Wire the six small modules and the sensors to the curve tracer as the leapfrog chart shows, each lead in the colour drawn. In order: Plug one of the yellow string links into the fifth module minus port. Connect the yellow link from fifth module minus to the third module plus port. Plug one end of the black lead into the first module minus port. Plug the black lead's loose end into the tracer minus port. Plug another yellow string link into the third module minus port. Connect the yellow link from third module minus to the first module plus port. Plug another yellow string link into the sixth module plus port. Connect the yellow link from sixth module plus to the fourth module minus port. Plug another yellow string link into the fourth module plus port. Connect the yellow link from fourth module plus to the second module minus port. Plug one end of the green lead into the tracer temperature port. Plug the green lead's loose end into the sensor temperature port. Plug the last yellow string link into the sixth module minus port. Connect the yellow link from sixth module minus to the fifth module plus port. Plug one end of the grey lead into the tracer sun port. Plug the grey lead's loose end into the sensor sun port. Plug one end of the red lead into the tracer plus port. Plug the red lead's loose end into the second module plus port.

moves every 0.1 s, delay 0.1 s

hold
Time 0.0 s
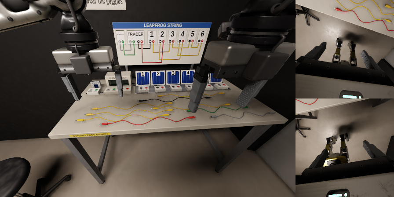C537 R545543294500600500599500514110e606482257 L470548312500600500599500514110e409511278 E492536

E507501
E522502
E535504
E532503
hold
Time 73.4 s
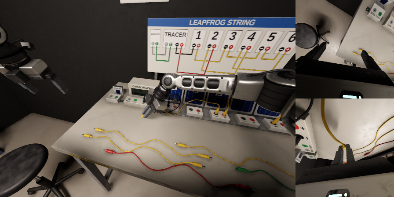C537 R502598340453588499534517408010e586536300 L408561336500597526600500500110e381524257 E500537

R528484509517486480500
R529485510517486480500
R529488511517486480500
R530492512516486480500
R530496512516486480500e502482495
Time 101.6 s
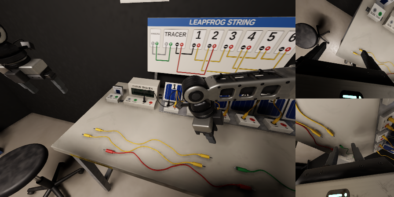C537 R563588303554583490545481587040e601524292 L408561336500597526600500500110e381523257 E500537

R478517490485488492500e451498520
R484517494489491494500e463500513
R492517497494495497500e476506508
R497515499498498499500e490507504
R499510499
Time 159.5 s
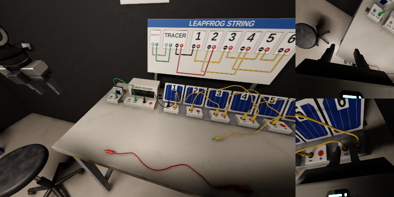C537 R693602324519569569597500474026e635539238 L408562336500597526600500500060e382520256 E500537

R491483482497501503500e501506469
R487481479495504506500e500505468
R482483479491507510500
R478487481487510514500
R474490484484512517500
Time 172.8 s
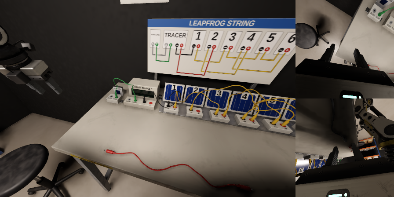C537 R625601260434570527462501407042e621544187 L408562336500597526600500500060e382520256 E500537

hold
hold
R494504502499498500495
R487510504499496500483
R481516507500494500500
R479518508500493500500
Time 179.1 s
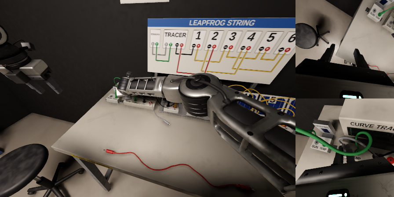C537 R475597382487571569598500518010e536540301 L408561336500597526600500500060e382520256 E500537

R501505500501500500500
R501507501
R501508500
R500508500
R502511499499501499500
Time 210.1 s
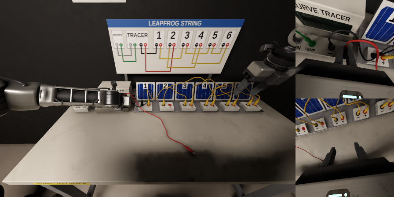C537 R602562336500597526600500500058e629520255 L470603369500570571600500500010e413537295 E500537

hold
hold
L500500500500500500500
hold
hold
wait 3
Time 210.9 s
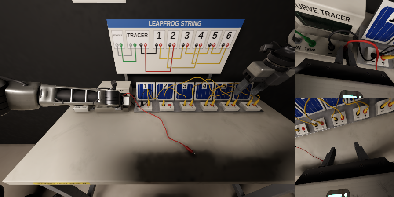C537 R602562336500597526600500500058e629520255 L470603369500570571600500500010e413537295 E500537

hold
hold
R495503498498498499500 L500499500501500500510
R487507495494496498500 L500498500501500500516
R476514490489493496500 L499499499
R466520485484489494500 L499499497
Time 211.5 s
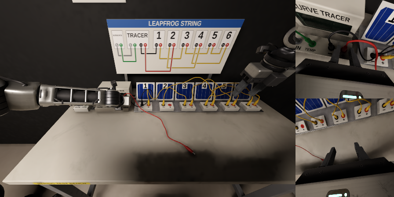C537 R600564335501598522600499503058e628519257 L470603369500570572600500500026e412537295 E500537

R457525481479486492500 L500494492
R451528478477485491500e469487543 L499487486
R450528477476484491500e462489546 L492480479498500500500
R450527477475484491494e455496548 L483474474495500500500
R450527479476484491500e449504548 L471472472492500500500
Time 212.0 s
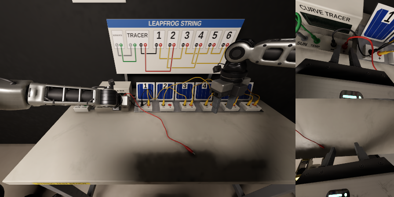C537 R577577324514598487595490530058e614514276 L468597363500570571600500500026e408534292 E500537

R451527479476484491495e445512545 L459473472490500500503
R452526480476485491500e441519540 L451473473487500500500
R454525481478486492497e439524534 L447473474486500500506
R463524485482488494500 L445472476486500500500
R473522489487491495500 L444472478485500500512
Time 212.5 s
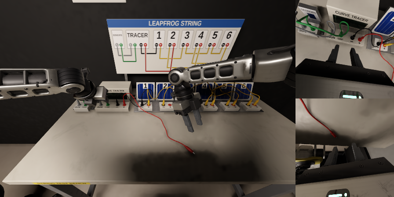C537 R549592313541577452579496561044e579524301 L444581347500584555600500500035e387524269 E500537

R484519493492495497500 L444471481485500500500
R493516497497498499500 L444471483486500500509
R499511500 L448473485487500500500
R500507501 L456477488488500500503
L468484492491500500500
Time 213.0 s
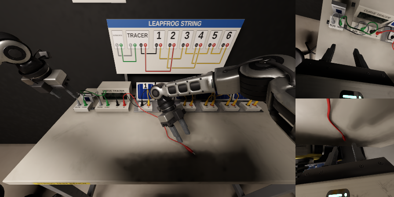C537 R543601310547571447575500566044e572530304 L417567339501594535600499500056e381525258 E500537

R500501500 L480490496495500501500
L491495498498500501500
L497498499
Le501496500
hold
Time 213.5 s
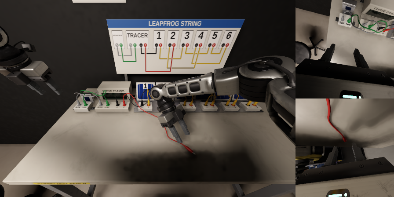C537 R543601310547571447575500566044e572531304 L408562336500596526600500500059e381524256 E500537

hold
hold
R504505496500499500493
R508511491500499500481
R512517487
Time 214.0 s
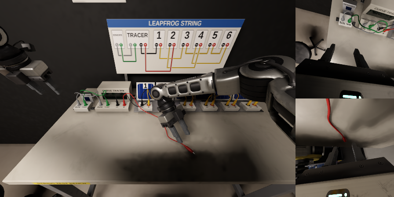C537 R544602310547571448574500567037e572531304 L408562336500596526600500500059e381523256 E500537

R513519485e512505498
R511517488e507503499
R507513493e503505500
R504510496
R502507498
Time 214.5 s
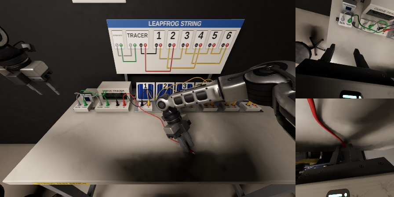C537 R549611304547571448574500567025e577534303 L408562336500596526600500500059e381523256 E500537

R501503499
hold
R500501500500500500475
hold
hold
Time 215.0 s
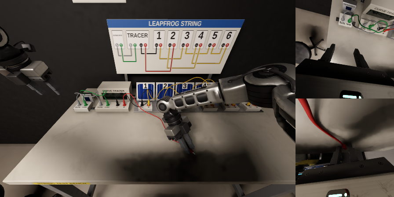C537 R550612303547571448574500567011e578535303 L408562336500596526600500500059e381523256 E500537

hold
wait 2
R501497500
R500492500
R499485504503501501500
R498480509507503503500
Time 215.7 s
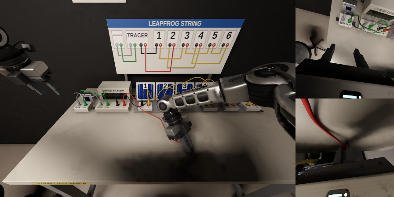C537 R550611303547571448574500567010e578534303 L408562336500596526600500500059e381523256 E500537

R496479517513505505500
R494480524518507507500
R494482529523509509500e519475489
R493483532525510510500
R493483534526510510500
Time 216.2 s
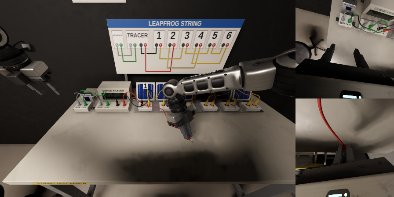C537 R548600313534587465581491557010e586523299 L408562336500596526600500500059e381523256 E500537

R493482535527510510500
R493483535527510510500
R493485536526510511500e515488488
R493487537526510511500
R493489538527510510500
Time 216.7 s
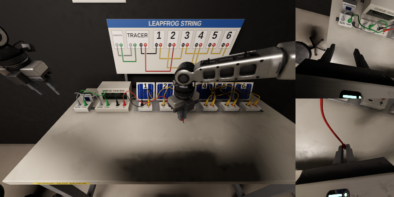C537 R543590334511599512594485532010e596514291 L408562336500596526600500500059e381523256 E500537

R493492539527510510500
R494493539526510510500
R495493539525510510500
R495494539525509509500
R496497538520507507500e494510507
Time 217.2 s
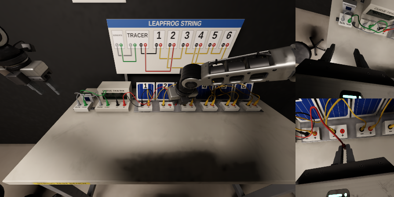C537 R540586353501586552599493510010e599515291 L408562336500596526600500500059e381523256 E500537

R497502536515505505500e491511509
R498507530509503503500e491512509
R500513521e492513508
R501517510e495510505
R500519501500500500500
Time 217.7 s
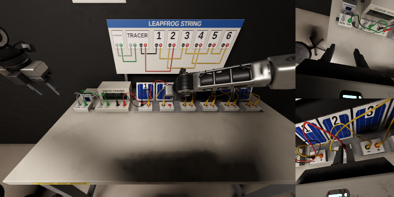C537 R539588370500571570600500501010e595521295 L408562336500596526600500500059e381523256 E500537

R500517498
R500515497
R500510498
R500506498
R500503499
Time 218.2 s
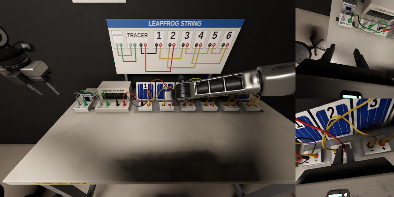C537 R539596369499571570600500501010e594526296 L408562336500596526600500500059e381523256 E500537

hold
hold
hold
hold
hold
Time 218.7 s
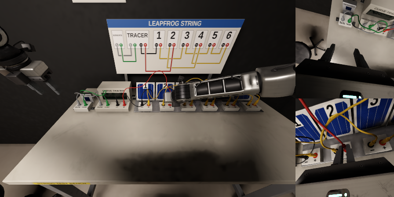C537 R539597369500571570600500501010e594527296 L408562336500596526600500500059e381523256 E500537

hold
hold
hold
hold
hold
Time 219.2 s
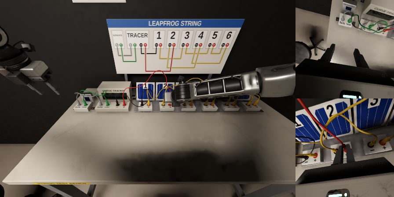C537 R539597369500571570600500501010e594526296 L408562336500596526600500500059e381523256 E500537

hold
R500501500501500500500
R500503500
R501505500501500500500
R501506500
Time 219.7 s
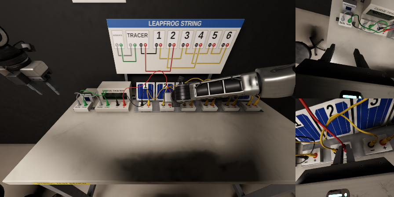C537 R539597369500571571600500501010e594527296 L408562336500596526600500500059e381523256 E500537

R500507499
R500508499
R501511500497500500500
R501515499494500500500
R502518498493501500500e494501503
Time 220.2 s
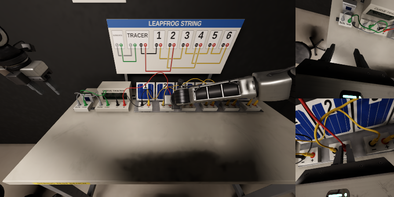C537 R539601369499571571600500501010e594529297 L408562336500596526600500500059e381523256 E500537

R502519498494501500500
R502519497496500500500
R502515496500500499500
R502515496501500499500
R502512497501500500500
